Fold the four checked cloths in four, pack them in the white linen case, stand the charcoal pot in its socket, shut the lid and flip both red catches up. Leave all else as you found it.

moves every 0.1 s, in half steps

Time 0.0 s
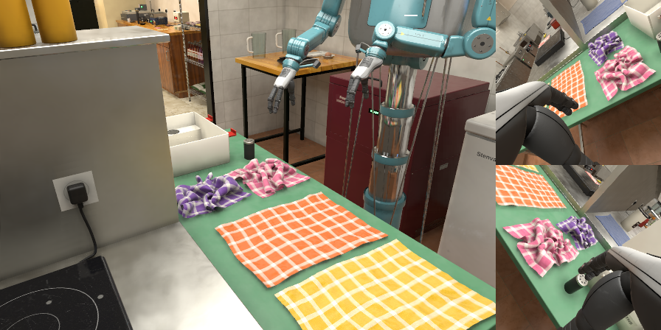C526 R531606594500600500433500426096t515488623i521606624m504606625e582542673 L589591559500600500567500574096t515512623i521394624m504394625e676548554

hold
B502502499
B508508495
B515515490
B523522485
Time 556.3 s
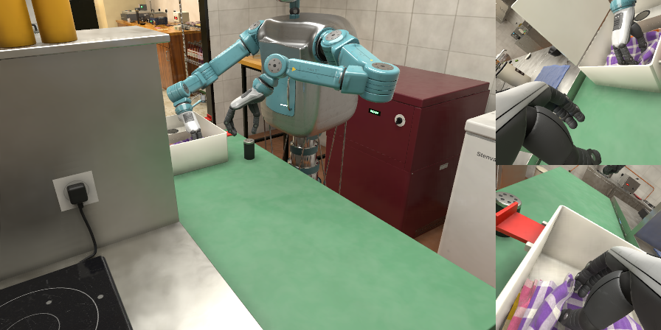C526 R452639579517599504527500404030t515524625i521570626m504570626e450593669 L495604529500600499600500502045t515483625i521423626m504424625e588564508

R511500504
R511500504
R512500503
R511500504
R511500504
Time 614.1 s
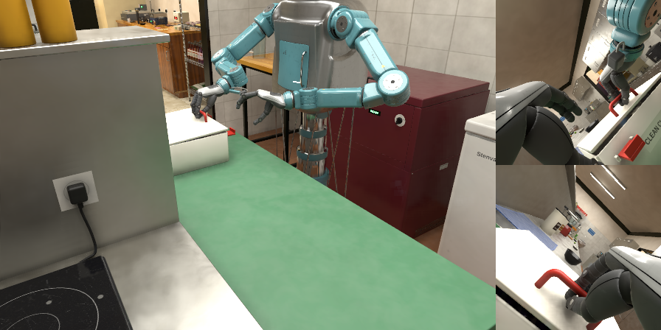C526 R450614598457586473426450455000t515543623i521550625m505547624e470582694 L497607579425567499567575501072t515497624i521410626m504410626e615581551

Rm500496498
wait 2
R501504502
hold
R500506500
R500506500
R500506500
R500508500
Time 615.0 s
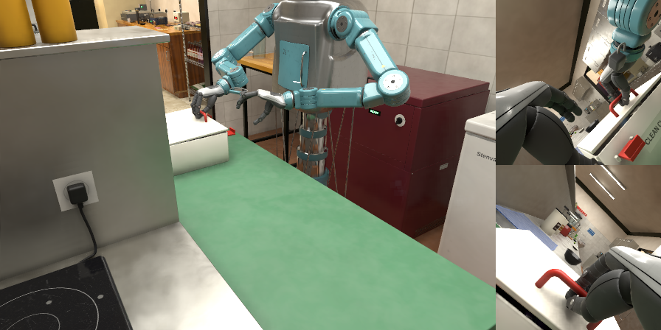C526 R450614598457586473426450455000t515543623i521551625m504547624e470582694 L498607579425567499567575501072t515497624i521410626m504410626e615581550

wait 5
R498508501
R498510501
R500512500
R500512500
R500512500
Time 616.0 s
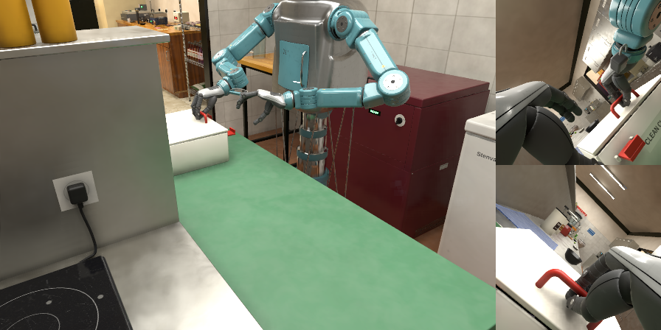C526 R450615598457586473426450455000t515544622i521551625m504547624e471583694 L498607579425567499567575501072t515497624i521410626m504410626e615581550

R498512501
R498512501m500497498
R498512501
R498514501m501496498
R497516500
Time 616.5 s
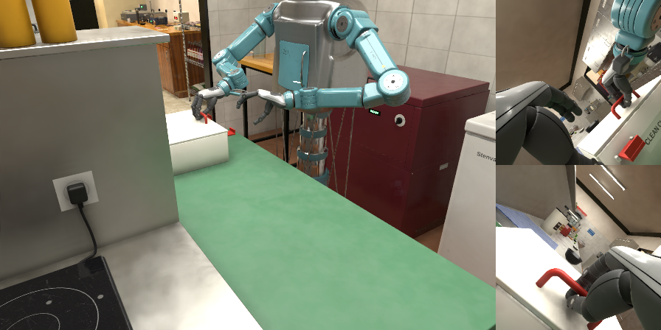C526 R450616598457586473426449455000t515545622i521552625m504547624e471583694 L498607579425567499567575501072t515497624i521410626m504410626e615580551

hold
Rm500495498
hold
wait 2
L489512506500502500500t500505500i500494500m500494500
L481524515t500506500
